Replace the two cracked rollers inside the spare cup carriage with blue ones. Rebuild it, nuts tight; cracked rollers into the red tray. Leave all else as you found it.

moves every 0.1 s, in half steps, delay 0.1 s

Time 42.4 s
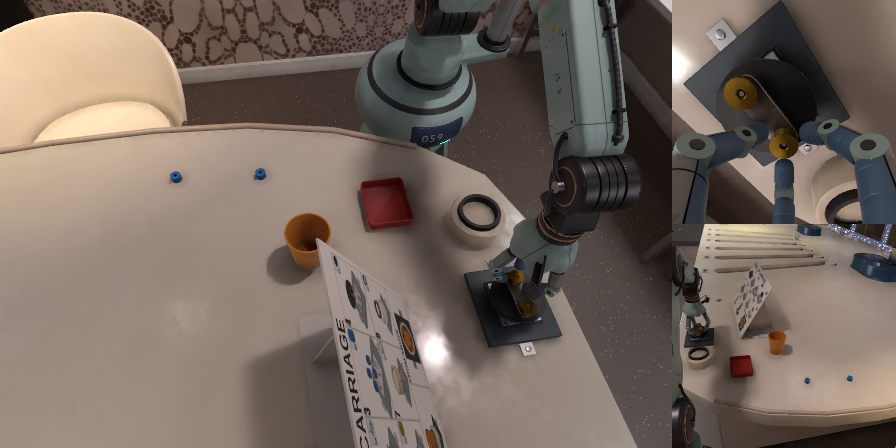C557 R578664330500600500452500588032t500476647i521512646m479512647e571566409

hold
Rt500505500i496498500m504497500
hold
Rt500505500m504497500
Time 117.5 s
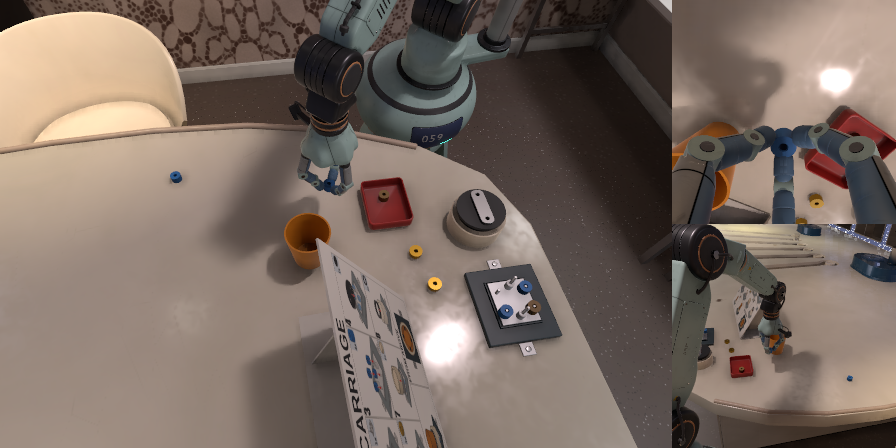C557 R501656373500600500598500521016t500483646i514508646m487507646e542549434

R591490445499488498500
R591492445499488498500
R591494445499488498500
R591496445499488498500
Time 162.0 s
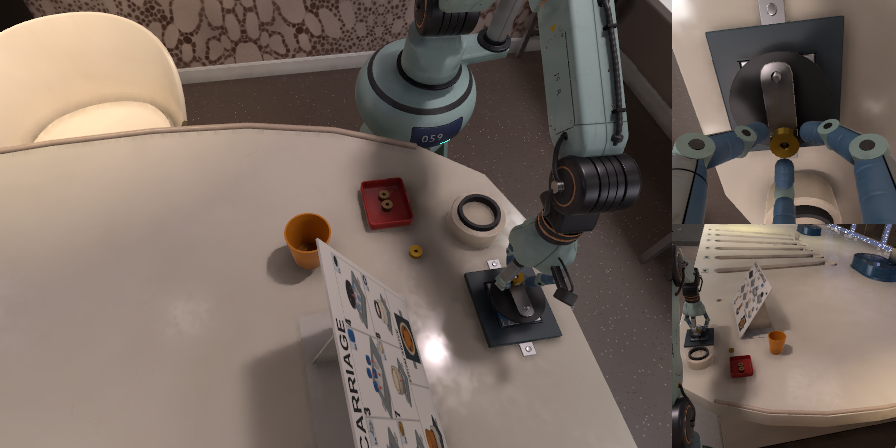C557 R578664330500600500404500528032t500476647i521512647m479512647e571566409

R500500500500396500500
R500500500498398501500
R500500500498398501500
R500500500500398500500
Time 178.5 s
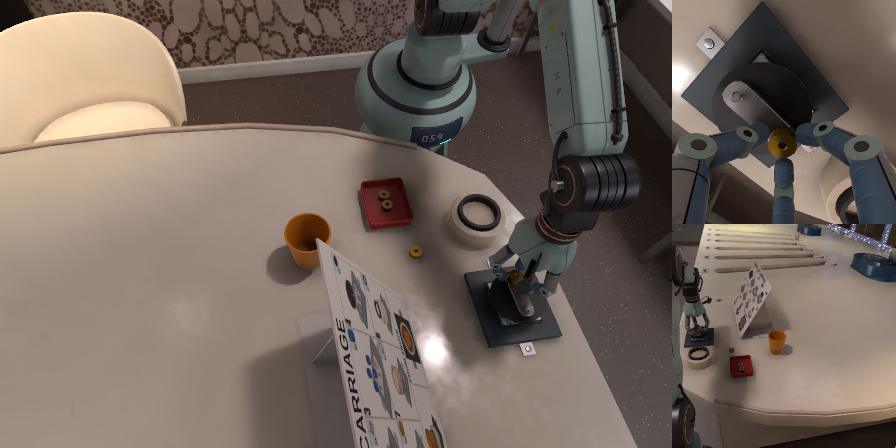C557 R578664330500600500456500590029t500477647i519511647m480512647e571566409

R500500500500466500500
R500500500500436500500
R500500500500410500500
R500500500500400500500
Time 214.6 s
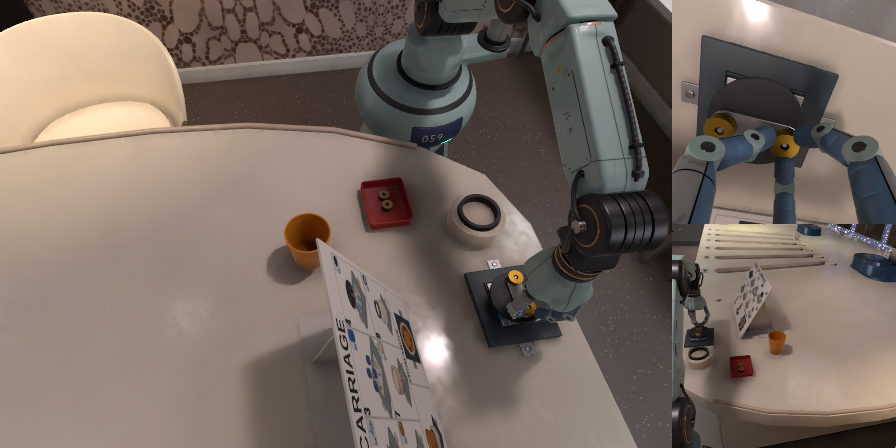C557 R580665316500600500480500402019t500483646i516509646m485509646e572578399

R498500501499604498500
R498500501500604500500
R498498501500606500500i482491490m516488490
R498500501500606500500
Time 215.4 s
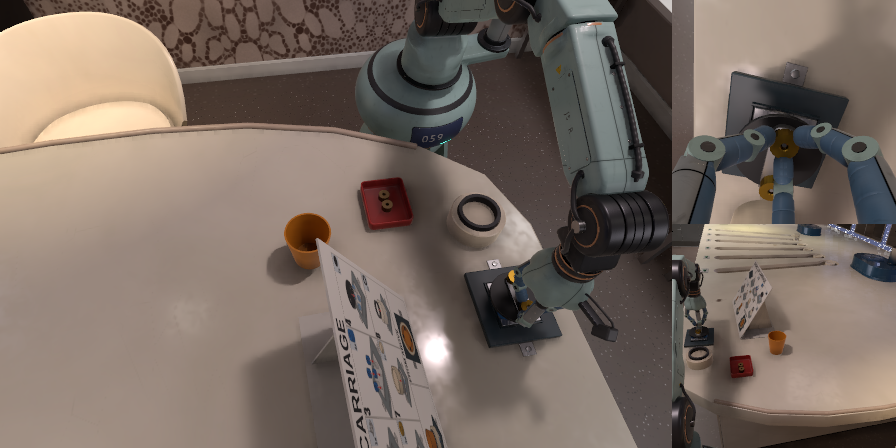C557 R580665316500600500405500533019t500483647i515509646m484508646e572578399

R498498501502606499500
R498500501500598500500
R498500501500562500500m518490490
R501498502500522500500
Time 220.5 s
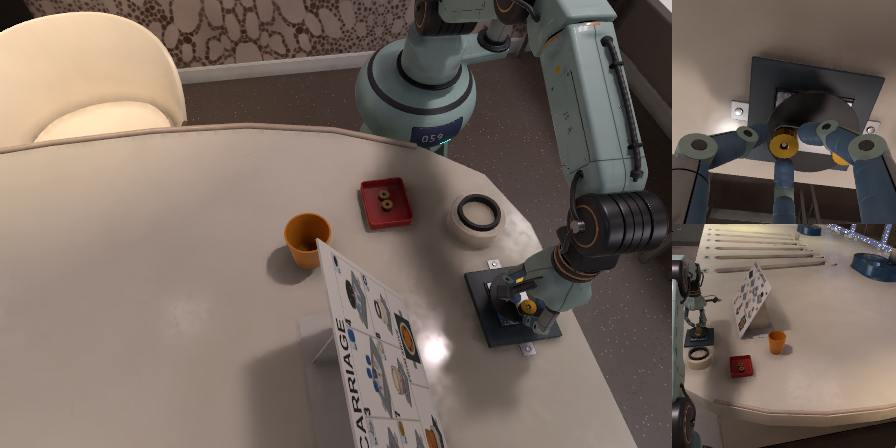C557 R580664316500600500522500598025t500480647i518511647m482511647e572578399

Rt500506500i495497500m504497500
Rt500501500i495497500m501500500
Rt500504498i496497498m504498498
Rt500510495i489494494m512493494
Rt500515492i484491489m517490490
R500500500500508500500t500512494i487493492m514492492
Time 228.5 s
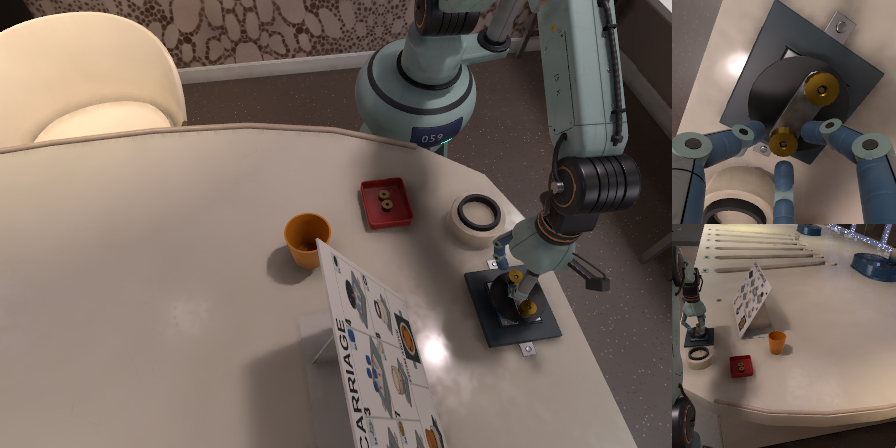C557 R578664330500600500401500485036t500474647i522513646m477513646e571566409

Rt500505500i496498500m504498500
hold
Rt500505500i496498500m504498500
Rt500505500i496498500m504498500
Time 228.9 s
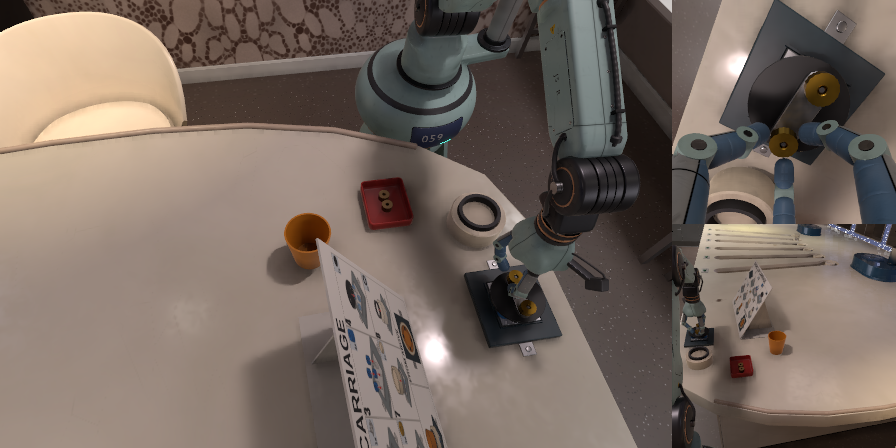C557 R578665330500600500401500486028t500479647i519511646m481511646e571566409

Rt500505500i496498500m504498500
Rt500501500i496498500m504498500
Ri500499500m504497500
Rt500502499i499499499m500499499
Rt500509497i492495496m507496496
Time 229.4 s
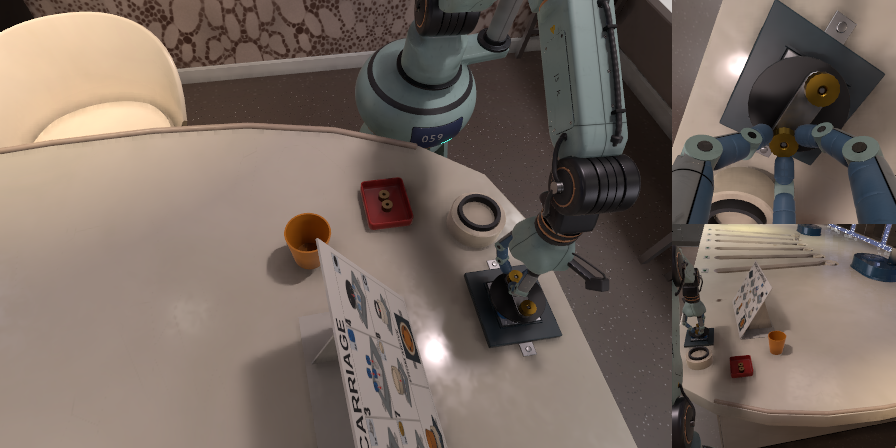C557 R578664330500600500401500486022t500480647i517510647m484509647e571566409

Rt500513495i486492493m512493493
Ri486492493m513493494
Rt500511495
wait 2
R500500500500520500500i488491493
R500500500500540500500
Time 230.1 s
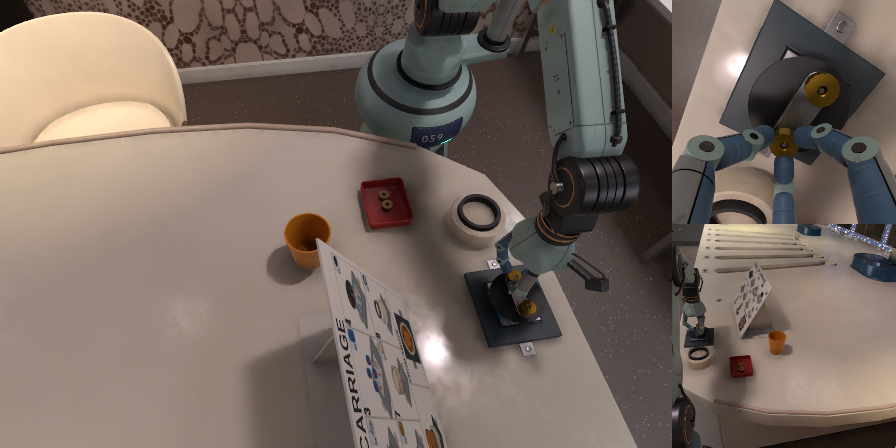C557 R578665330500600500401500488019t500482647i515509646m485509646e571566409

R500500500500550500500
R500500500500556500500i486494493m510492494
R499500498500554500500
R499500498500552500500t500513494i482496492m510488493
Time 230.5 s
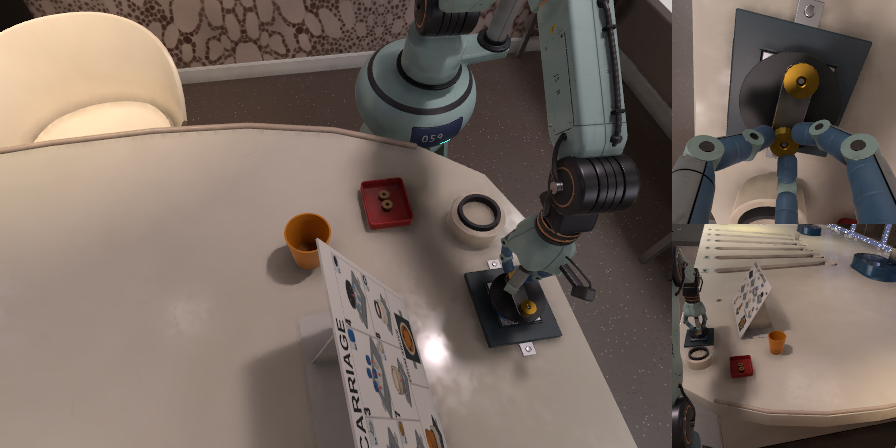C557 R578665330500600500404500527019t500482647i517506646m488511646e571566409

R497500499500546500500t500514493i480496490m511486491
R497500499500538500500t500515492i478495489m513485490
R498500501500522500500m512484490
Ri478496490
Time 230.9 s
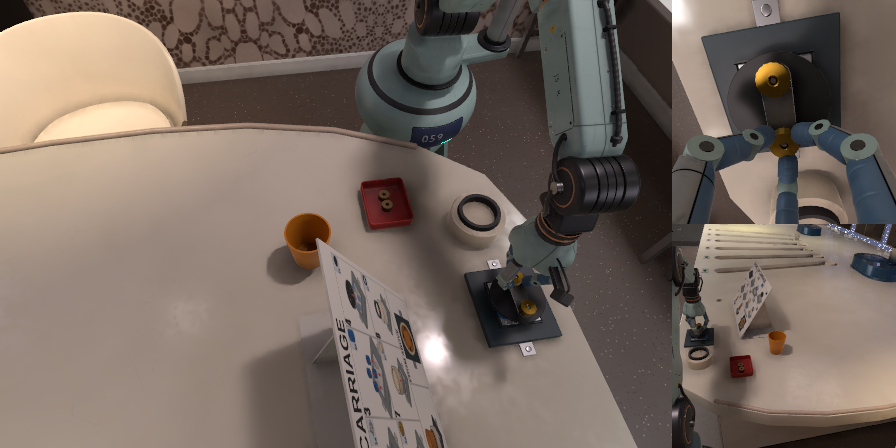C557 R578665330500600500416500555018t500482646i517506646m488511645e571566409

hold
R497498499i478497490m511483491
hold
Rt500512495i484495493m510490494
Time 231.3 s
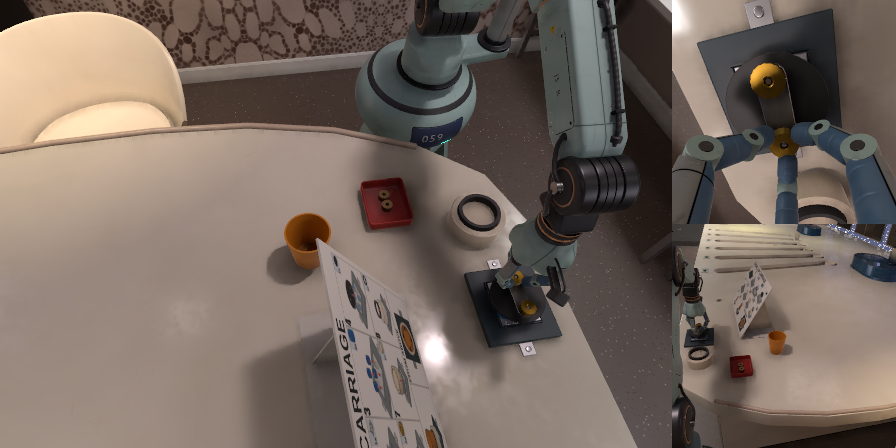C557 R578665330500600500417500556018t500482646i516506646m487511646e571566409

Rt500504498i494499498m503496498
Rt500499500i501500500m500501500
Rt500497500i503502500m497501500
Rt500495500i504503500m496502500
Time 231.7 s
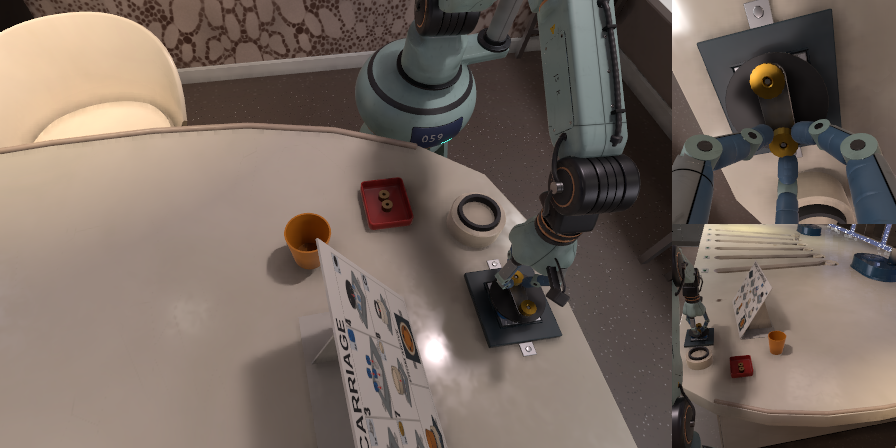C557 R578664330500600500417500556023t500480647i518506646m486513646e571566409

Rt500495500i504505500m494501500
Ri502504500m495500500
Rt500499500
Rm498499501
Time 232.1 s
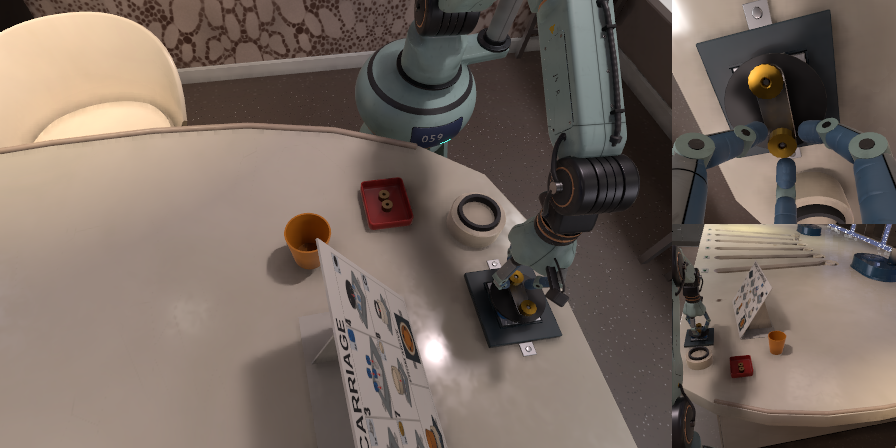C557 R578664330500600500417500556032t500475647i521511646m480513646e571566409

Ri500501501
hold
Ri500501500
hold
R500498500
R501480502
R499462509t500495500i505503500m495503500
R493462533t500483500i515509500m485509500
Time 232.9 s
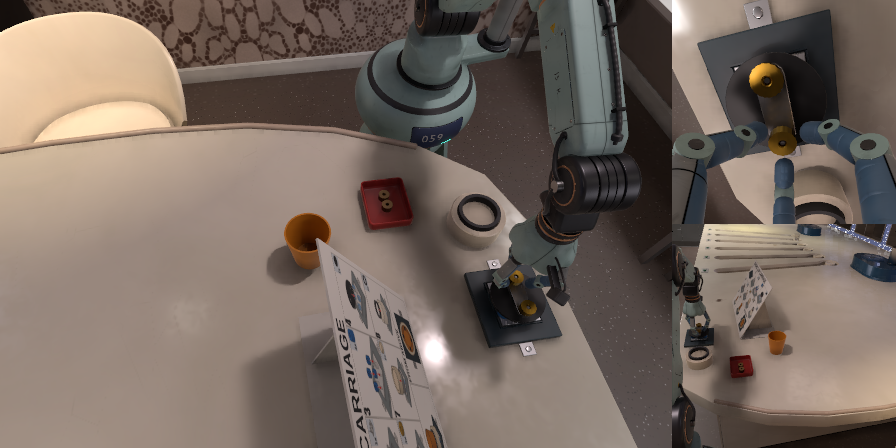C557 R578663330500600500417500556033t500475647i521512646m479512647e571565410

R484470561t500472500i525514500m475514500
R479478582t500465500i531518500m469518500
R477488594t500469499i528516499m472516499
R477500598t500481499i518511499
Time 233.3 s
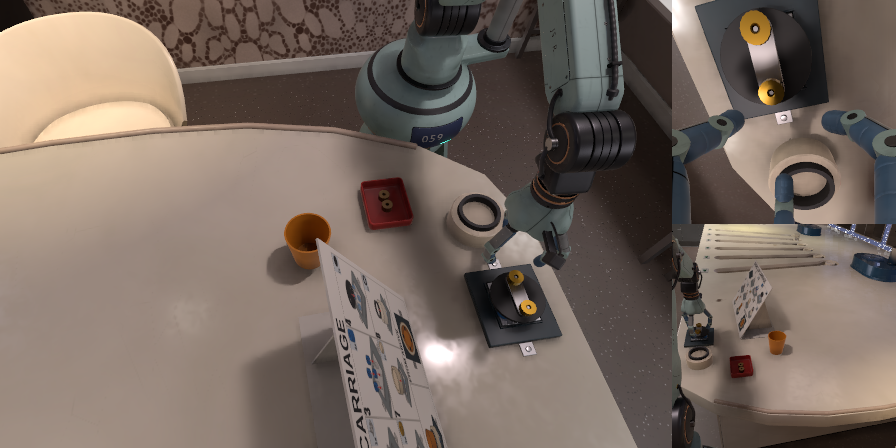C557 R575656345500600499417501556097t500442648i549528648m452528648e568552425

R478506596
R482512579i503502500
R487516558
R492510531
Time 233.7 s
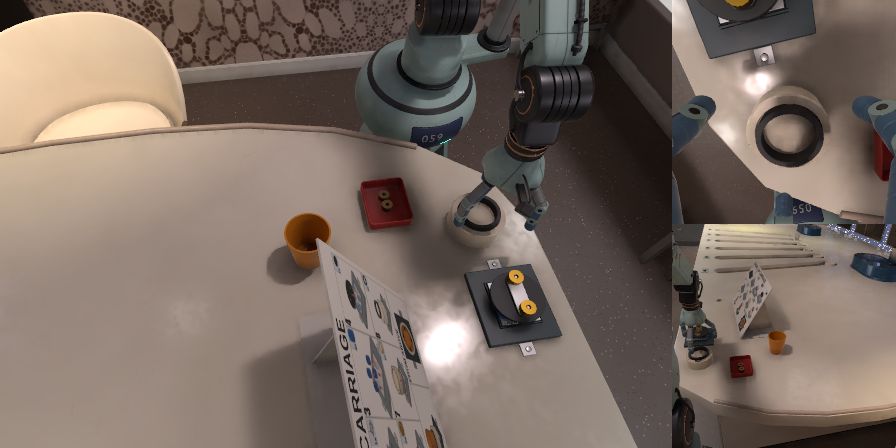C557 R571657364500600499417501556125t500429647i561536647m439535647e567546437

hold
hold
hold
R501518497t500501500i499499500m501499500
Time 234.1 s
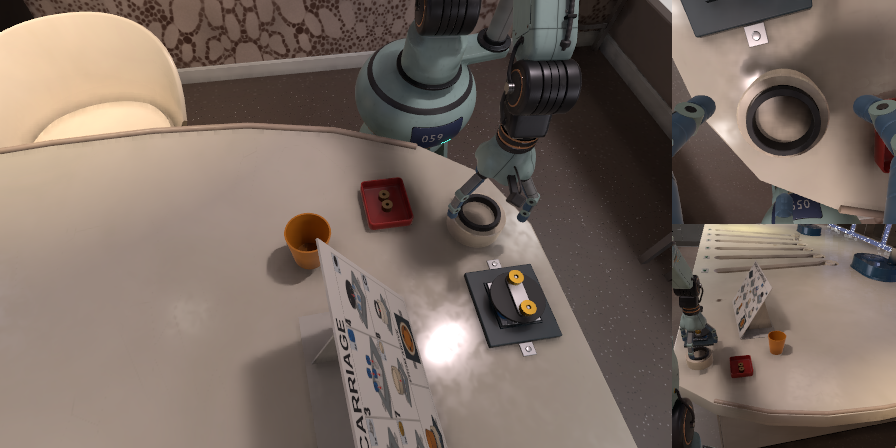C557 R570658366500600500417500556125t500429646i562536647m439535646e567545438

R501536497
R499546498
R500548500
R500544500i499500500
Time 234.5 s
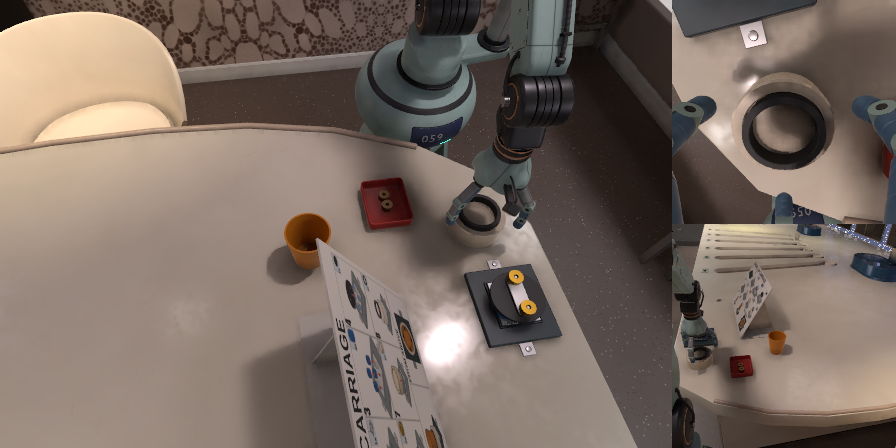C557 R570666366500600500417500556123t500430646i561535647m440535646e567548432

R500534500
R500526500
R500518500
R500510500
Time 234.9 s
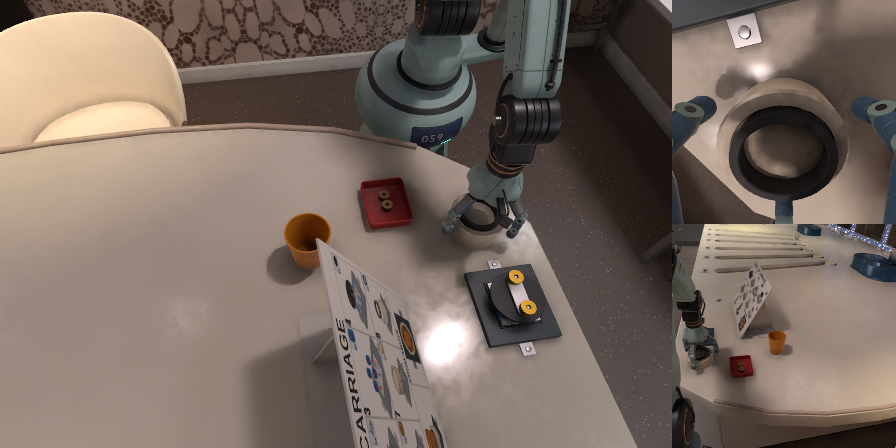C557 R570673366500600500417500556123t500430646i560535647m440535646e567550429

hold
hold
Rt500505500i496497500m505497500
hold
Ri496497500m505497500
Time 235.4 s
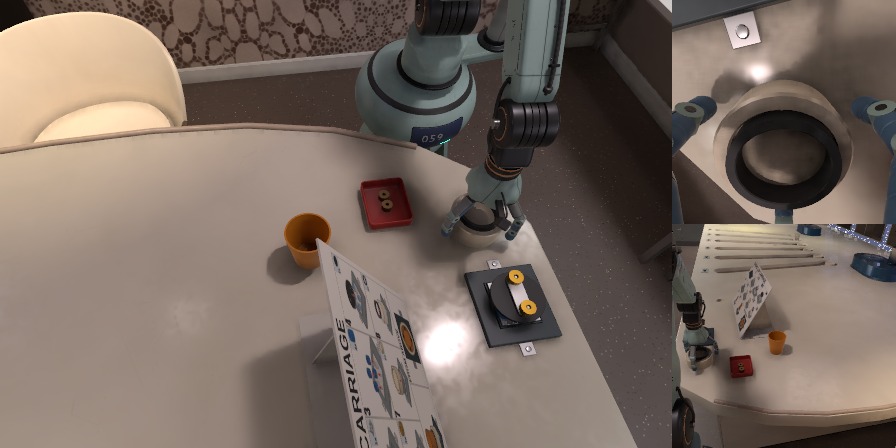C557 R570674366500600500417500556118t500433647i558534647m442533646e567550428

Rt500502500i496498500m505497500
Rt500502500i496498500m505497500
Rt500502500i496498500m505497500
Rt500503500i496497500m505497500
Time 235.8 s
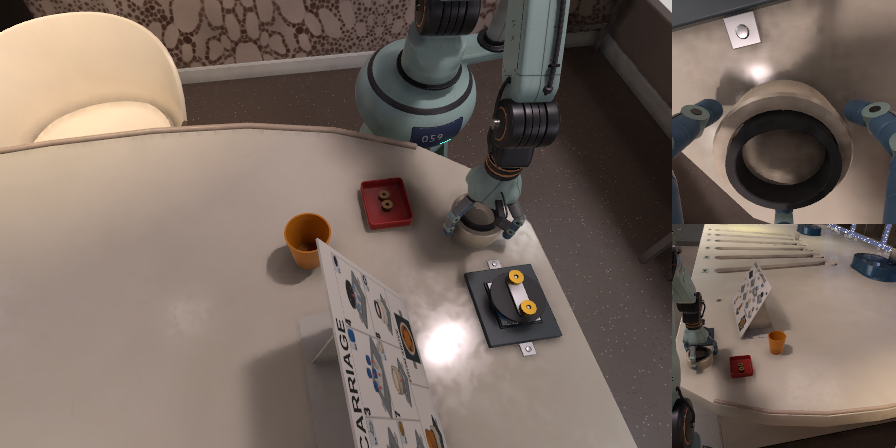C557 R570674366500600500417500556108t500436646i554531647m448530646e567550428

Rt500504500i496497500m501500500
Rt500504500i495497500
Rt500504500i499500500m499501500
Rt500505500i492496500m509495500
Rt500512500i483490499m518489499
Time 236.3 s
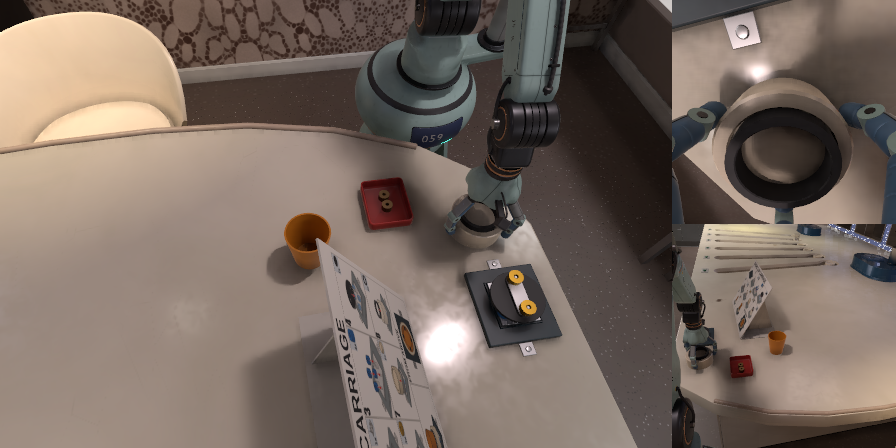C557 R570674366500600500417500556101t500440646i550529646m451529646e567550428

Rt500518500i476485497m525485497
Rm523487497
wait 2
R499478498
R500454496
R505434483
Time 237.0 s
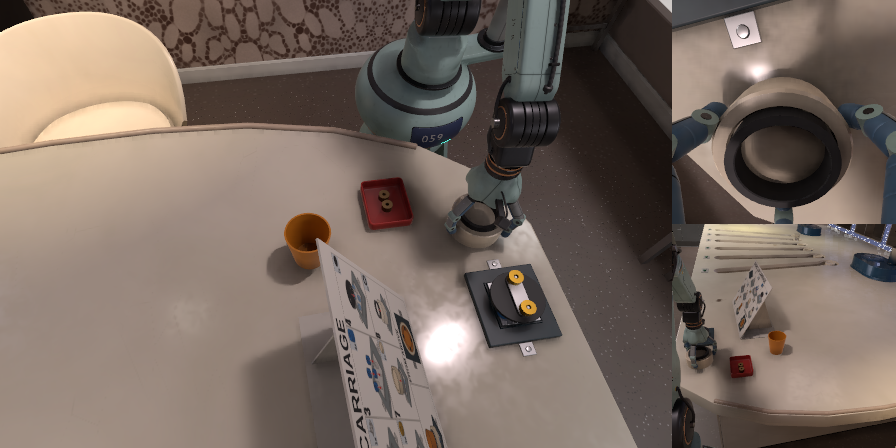C557 R570672366500600500417500556098t500440647i549528646m452528646e567550429

R508426469
R512432451
R514444435
R518458423
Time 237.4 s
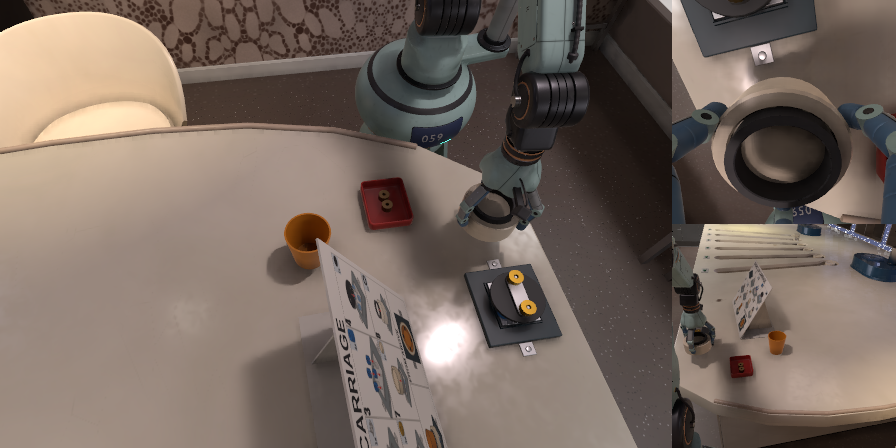C557 R572656357500600500417500556098t500441647i549528646m452528646e568549431

R520472416i477485497
R520484416
R519494414
R519506414
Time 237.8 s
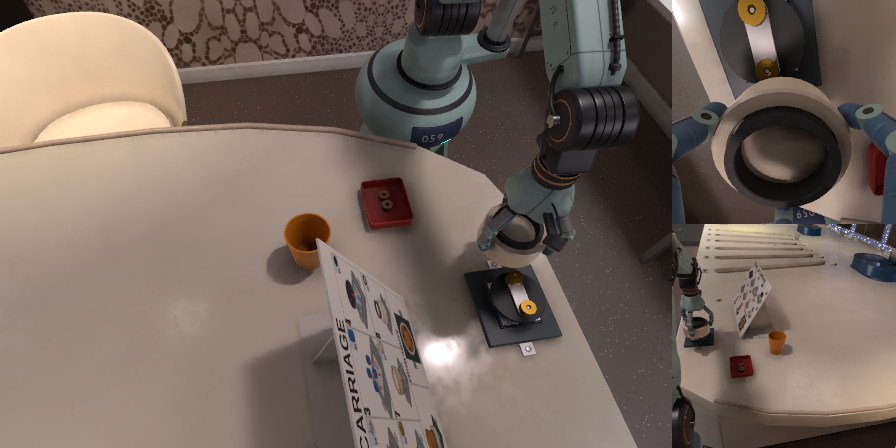C557 R576650339500600500417500556098t500440647i550528646m452528646e569558418

R518518421
R515528441
R508530465
R503518486
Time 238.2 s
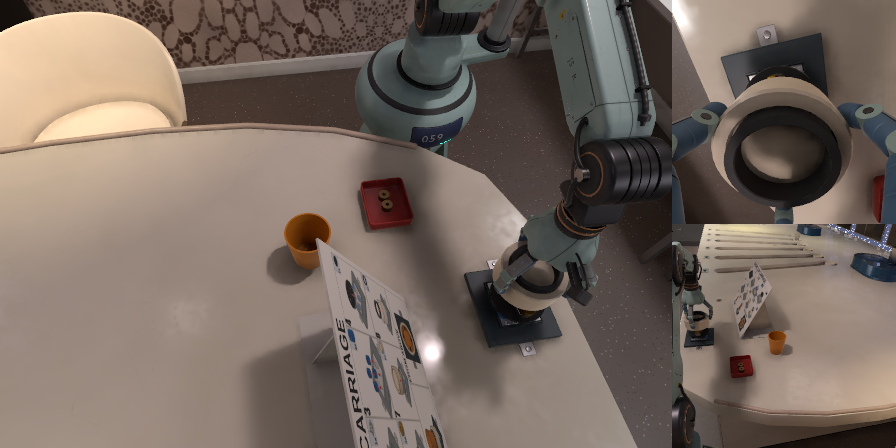C557 R579654325500600501417500556098t500440647i550528646m452528646e571567408

hold
hold
hold
R497510503
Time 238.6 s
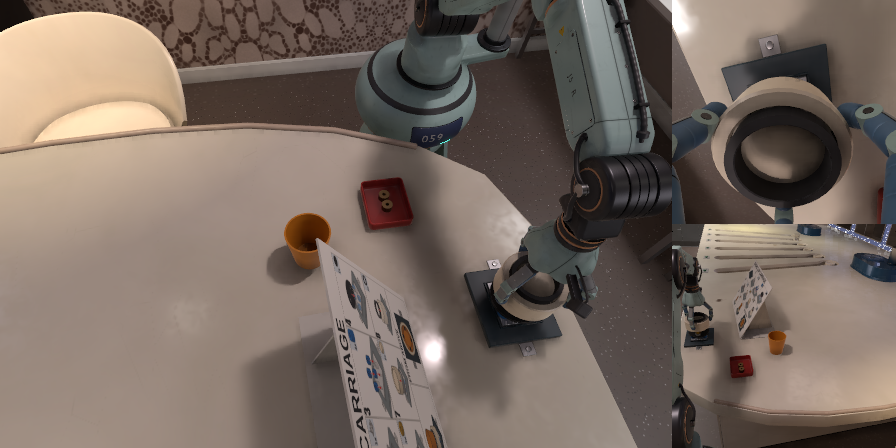C557 R579656323500600500417500556098t500440647i550528646m452528646e571569406

R495522504
R497526503i478485497
R501526502
R500522500
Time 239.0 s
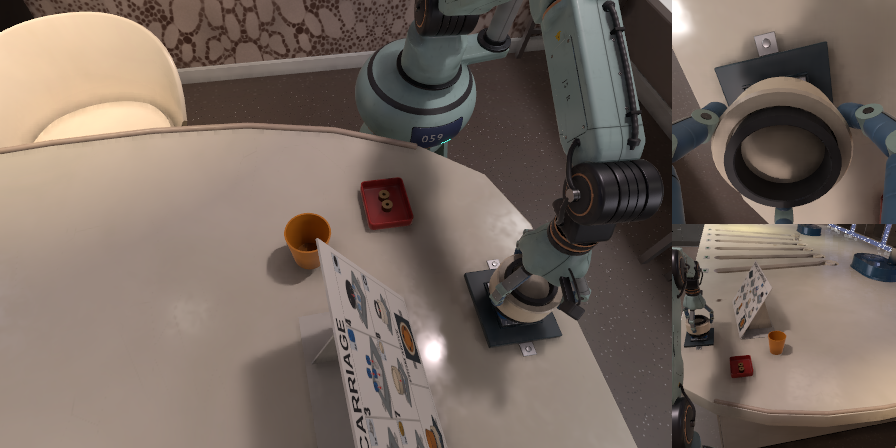C557 R579661324500600500417500556098t500440647i550528646m452528646e571570405

R500516500
R500514500
R500512500
hold
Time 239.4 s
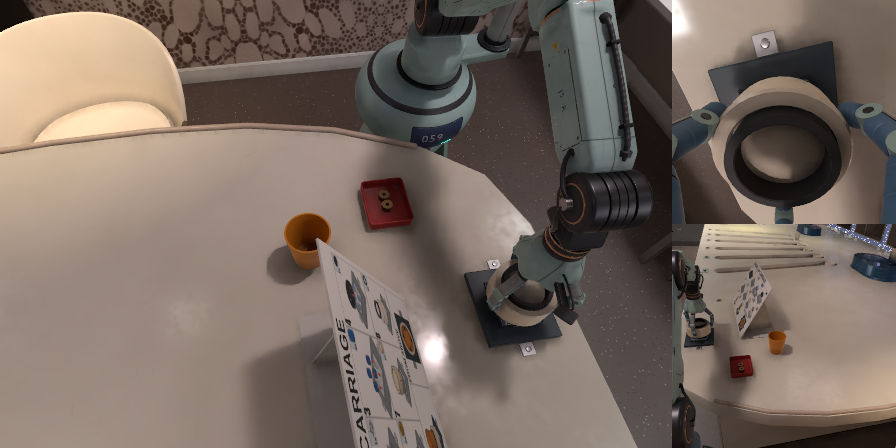C557 R579665323500600500417500556098t500440647i550527646m452528646e571571404

R498502501
hold
R500502500
Rt500514500i483489499m516491499
Rt500504500i494496500m506497500
Rt500499500i501500500m499500500
Rt500497500i503502500m497502500
R500502500t500495500i504502500m496502500
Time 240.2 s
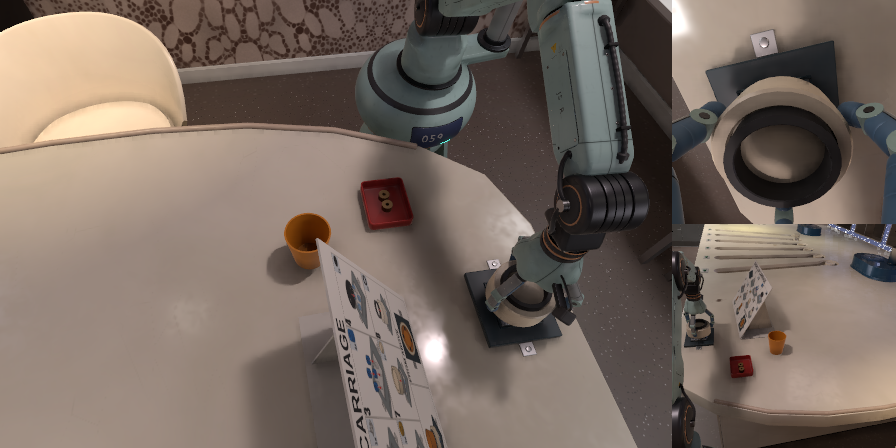C557 R579665324500600500417501556102t500438646i552528646m451528646e571571404

Rt500492500i508506500m490506500
Rt500495500i506505500m492505500
Rt500499500i503503500
Rm499501500
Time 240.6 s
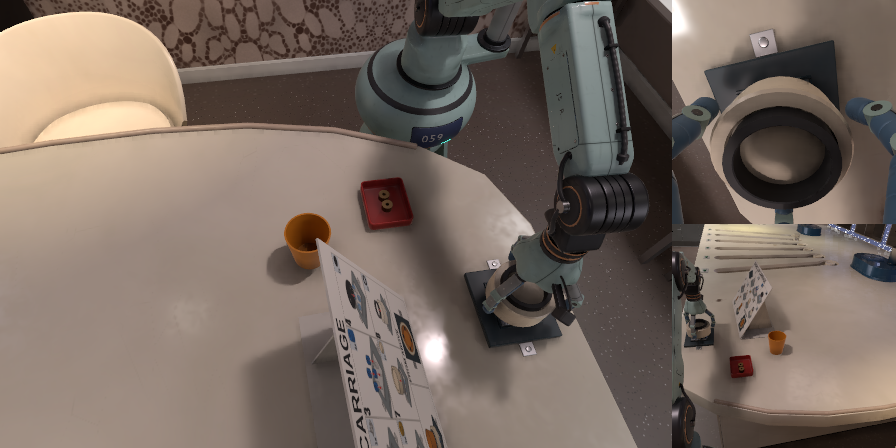C557 R579666324500600500417500556118t500431647i558533646m443533647e571571404

hold
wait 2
R500482500
R500462500
R500452500
